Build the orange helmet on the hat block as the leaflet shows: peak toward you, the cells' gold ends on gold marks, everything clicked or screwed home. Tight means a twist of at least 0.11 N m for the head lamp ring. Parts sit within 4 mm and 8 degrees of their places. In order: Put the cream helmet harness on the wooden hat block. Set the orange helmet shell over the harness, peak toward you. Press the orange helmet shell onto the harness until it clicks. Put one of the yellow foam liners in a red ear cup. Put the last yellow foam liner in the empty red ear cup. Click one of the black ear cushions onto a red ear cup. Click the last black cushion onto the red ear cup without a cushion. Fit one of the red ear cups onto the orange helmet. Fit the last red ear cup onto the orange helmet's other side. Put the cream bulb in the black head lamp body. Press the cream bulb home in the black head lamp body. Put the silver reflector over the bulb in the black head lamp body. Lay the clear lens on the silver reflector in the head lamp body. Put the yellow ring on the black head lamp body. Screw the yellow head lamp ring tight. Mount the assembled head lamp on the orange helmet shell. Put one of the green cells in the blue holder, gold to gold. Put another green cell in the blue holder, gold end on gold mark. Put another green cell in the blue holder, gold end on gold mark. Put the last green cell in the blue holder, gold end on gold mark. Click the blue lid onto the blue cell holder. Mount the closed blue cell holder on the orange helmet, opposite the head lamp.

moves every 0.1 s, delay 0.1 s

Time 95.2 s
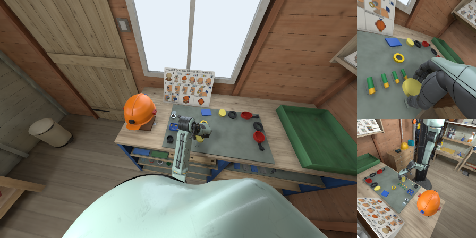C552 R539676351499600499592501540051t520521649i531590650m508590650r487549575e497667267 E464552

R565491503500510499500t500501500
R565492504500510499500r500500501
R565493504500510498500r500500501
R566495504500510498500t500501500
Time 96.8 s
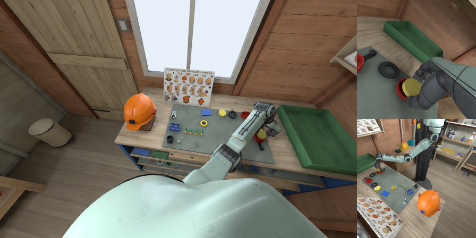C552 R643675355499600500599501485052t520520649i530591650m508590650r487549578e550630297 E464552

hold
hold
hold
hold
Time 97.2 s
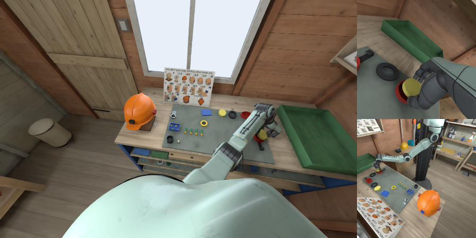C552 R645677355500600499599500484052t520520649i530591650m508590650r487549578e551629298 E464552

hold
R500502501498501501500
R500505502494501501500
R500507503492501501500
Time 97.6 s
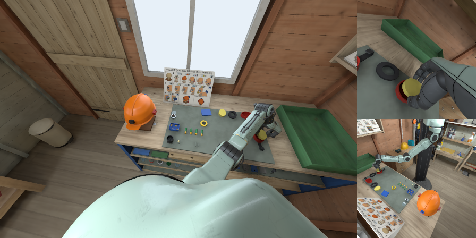C552 R645678355499600497599500484052t520520649i530591650m508590650r487549578e552628298 E464552

R500509504491500501500
R500508503494500501500
R499505502
R500503501503500499500
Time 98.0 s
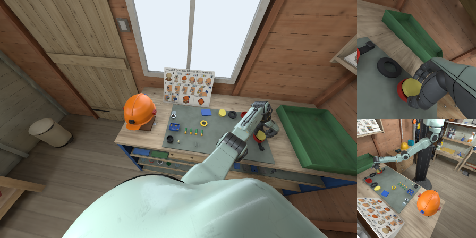C552 R645681356497599486599500483052t520520649i530591650m508590650r487549578e554619304 E464552

R500501501506500499500
R500502499508500499500
R500502497509500498500
R499504497506500499500
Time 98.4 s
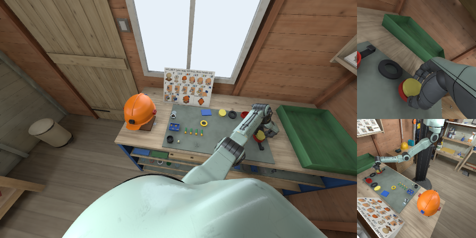C552 R645682356499600496599500483052t520520649i530591650m508590650r487549578e553624301 E464552

R499503499503500500500t500501500m500500499
Rm500500499
R500501500t500499500m500501500
Ri500501500
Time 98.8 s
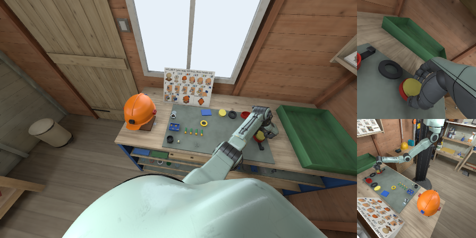C552 R645683356500600500599500483052t520519649i530591650m508591649r487549578e551629298 E464552

Rt500499500i500502500m500501501
Rt500499500m500502501
Rt500496500i500504500m500504500
Rt500494500i500506500m500508500r500500501
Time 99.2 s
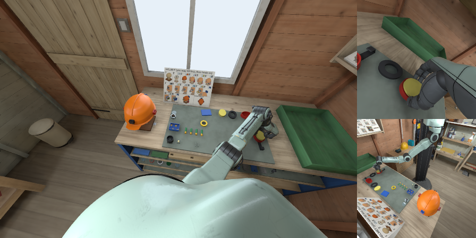C552 R645683356500600500599500483055t519518649i530592650m508592650r487549578e551629298 E464552

Rt500496500m500509500
Rm500504500r500500502
Rm500499500
Rm500498500
Rt500501500
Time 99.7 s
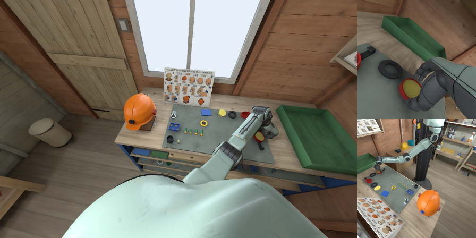C552 R645683356500600500599500483066t519513649i530598650m508599650r487549580e551629298 E464552

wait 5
R500500499
hold
hold
R500499500
hold
R500499500
R500496500
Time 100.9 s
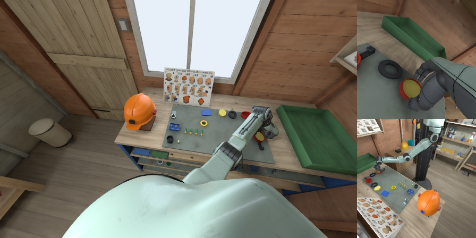C552 R645683356500600500599500483065t519514649i530598650m508598650r487549580e551629298 E464552

R498492500500499500500
R492486501500497500500
R485483502500495500500t500498500i500502500m500502500
R475483505500491500500t500494500i500506500m500505500
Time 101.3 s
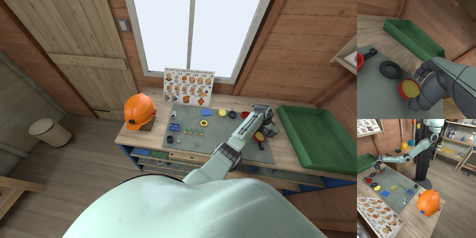C552 R643679356500600500599500486065t519514649i530598650m508598650r487549580e550630298 E464552

R464485506500488500500t500491500i500509500m500509500
R455490508500486500500t500491500i500508500m500509500
R448496509499484501500
R444501510499483501500m500502500
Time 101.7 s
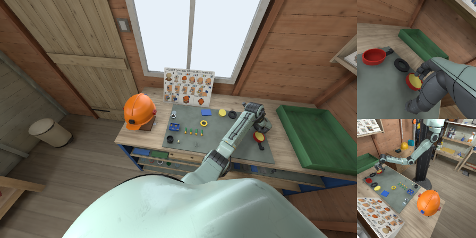C552 R626673360501600501600499505084t519505649i530607650m508608650r486549580e541641294 E464552

R444503510500483501500
R444505510500483501500
R445506510499484501500
R451506509499485501500
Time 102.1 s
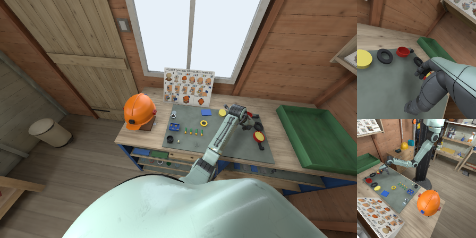C552 R601674364501600500595499531086t519503649i530608650m508609650r486549580e527651289 E464552

R458506508500487502500
R469505506500491502500
R481503504500494501500
R491502502
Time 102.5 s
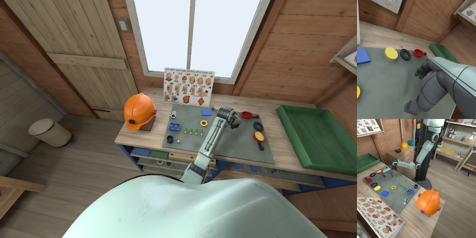C552 R585676368501600500589499546086t519503649i530608650m508609650r486549580e519657285 E464552

hold
hold
hold
B499500497
